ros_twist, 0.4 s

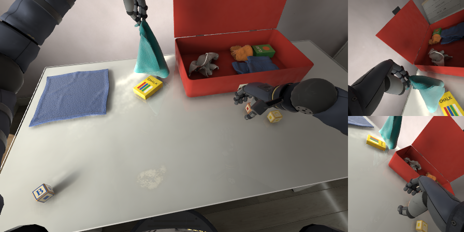R 470 -231 97, 10 4 -99, 95 30 11, 45, tips 15 16 124, 21 77 125, 4 77 125, -13 78 122, -27 79 109. L 731 118 261, 15 -10 -98, -80 58 -18, 0, tips 16 -44 122, 22 -60 126, 4 -53 123, -13 -52 122, -28 -54 109. Base. Head 0 54. Camera 123 0 531, 59 0 -81, 0 -100 0

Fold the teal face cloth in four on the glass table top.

right_twist: {linear: {x: 0.000, y: 0.000, z: 0.000}, angular: {x: 0.00, y: 0.00, z: 0.00}}
right_gripper: {position: 0.045}
right_thumb: {thumb_x: 0.000, thumb_y: 0.000, thumb_z: 0.000}
right_index: {index_x: 0.000, index_y: 0.000, index_z: 0.000}
right_middle: {middle_x: 0.000, middle_y: 0.000, middle_z: 0.000}
right_ring: {ring_x: 0.000, ring_y: 0.000, ring_z: 0.000}
right_little: {little_x: 0.000, little_y: 0.000, little_z: 0.000}
left_twist: {linear: {x: -0.026, y: -0.002, z: 0.058}, angular: {x: -0.02, y: -0.02, z: -0.04}}
left_gripper: {position: 0.000}
left_thumb: {thumb_x: 0.000, thumb_y: 0.000, thumb_z: 0.000}
left_index: {index_x: 0.000, index_y: 0.000, index_z: 0.000}
left_middle: {middle_x: 0.000, middle_y: 0.000, middle_z: 0.000}
left_ring: {ring_x: 0.000, ring_y: 0.000, ring_z: 0.000}
left_little: {little_x: 0.000, little_y: 0.000, little_z: 0.000}
cmd_vel: {linear: {x: 0.000, y: 0.000}, angular: {z: 0.000}}
head: {pan: 0.00, tilt: 0.00}
